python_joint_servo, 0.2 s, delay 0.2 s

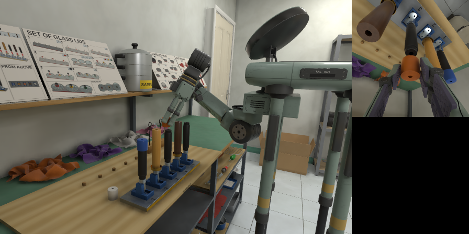R joints 17 115 -48 124 -72 100 -105, 456 309 264, 35 31 -89, -67 74 0, 34. Torso joints 619. Base. Camera 51 986 427, 47 -86 -19, -87 -48 3
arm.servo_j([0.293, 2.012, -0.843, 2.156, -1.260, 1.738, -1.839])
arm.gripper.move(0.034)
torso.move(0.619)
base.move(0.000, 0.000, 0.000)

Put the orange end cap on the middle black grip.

arm.servo_j([0.296, 2.005, -0.839, 2.176, -1.242, 1.738, -1.824])
arm.gripper.move(0.001)
